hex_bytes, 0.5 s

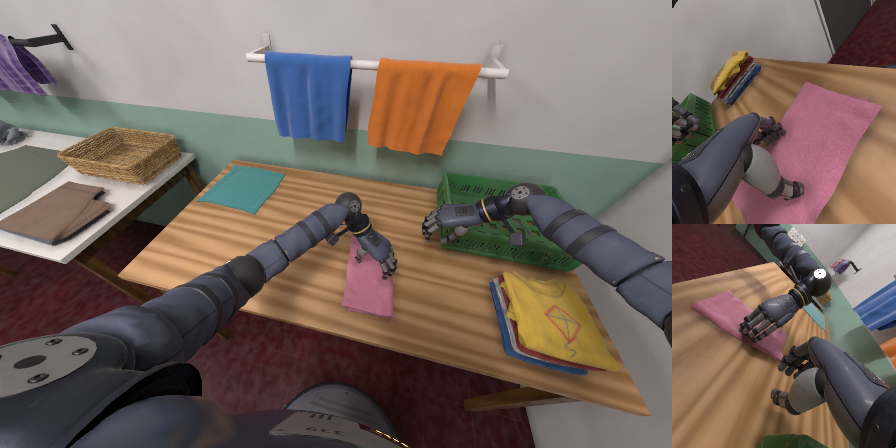R 293 514 405, -12 99 10, -97 -14 22, 28, tips 15 26 124, 21 68 125, 4 68 125, -13 68 122, -28 70 109. L 112 609 365, 1 100 -1, -81 1 58, 78, tips 15 -1 124, 21 -93 125, 4 -94 125, -13 -94 122, -27 -95 107. Base. Head 14 48. Camera 628, 0 74 67, 100 0 0

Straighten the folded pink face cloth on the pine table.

800800800800800800B6C8008008008008008008008008008008008008008008007658696BC8167DF7005A081B7608007FF8647FD7FE8467FF80084C8007FE85C81A800800800800800
